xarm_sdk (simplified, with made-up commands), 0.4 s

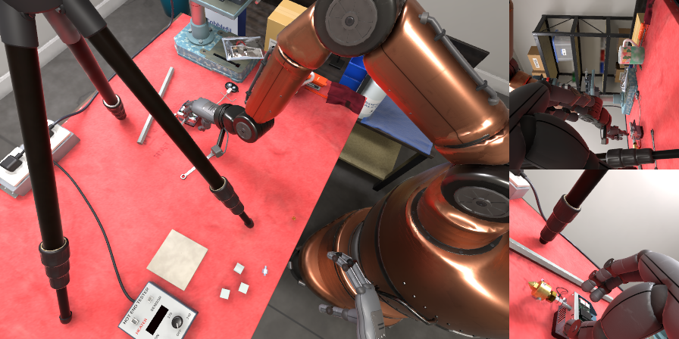R 61 -747 856, 3 -42 -91, -14 -90 41, 30, tips 13 18 105, 20 61 105, 5 60 105, -9 34 56. L 267 -288 955, -14 -71 -69, 89 22 -41, 81, tips 13 10 103, 18 -89 104, 3 -89 105, -11 -90 102. Camera 358 -435 1466, -38 -15 -91, -49 87 6
right.set_servo_cartesian([60.9, -746.5, 856.4, 155.8, -4.9, -6.4])
right.set_gripper_position(317)
right.move_thumb(12.6, 17.9, 104.8)
right.move_index(19.8, 60.7, 105.3)
right.move_middle(5.1, 60.3, 105.3)
right.move_ring(-8.5, 33.7, 55.7)
left.set_servo_cartesian([267.2, -287.7, 954.9, -149.3, 36.8, 123.7])
left.set_gripper_position(850)
left.move_thumb(12.6, 10.3, 103.3)
left.move_index(17.7, -89.0, 104.3)
left.move_middle(3.4, -89.5, 105.3)
left.move_ring(-10.5, -90.1, 102.1)

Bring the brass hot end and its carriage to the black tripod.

right.set_servo_cartesian([65.5, -778.2, 839.2, 155.7, -4.8, -6.6])
right.set_gripper_position(315)
right.move_thumb(12.8, 17.9, 105.0)
right.move_index(20.0, 60.6, 105.4)
right.move_middle(5.0, 60.2, 105.6)
right.move_ring(-8.7, 33.7, 55.4)
left.set_servo_cartesian([267.5, -287.7, 955.3, -149.3, 36.8, 123.7])
